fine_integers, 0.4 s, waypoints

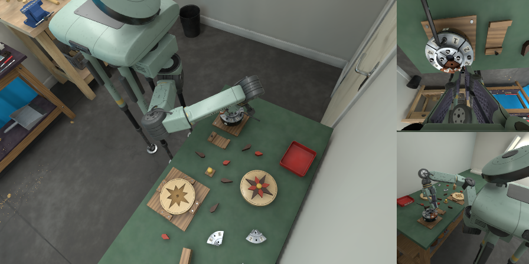R 547 -26 132, -43 6 -90, -12 -99 -1, 8. Base. Camera 824 -537 996, -33 36 -87, 85 52 -11
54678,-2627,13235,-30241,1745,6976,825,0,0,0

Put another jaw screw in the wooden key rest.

56767,-10992,12407,-30336,1770,6910,823,5,36,-3
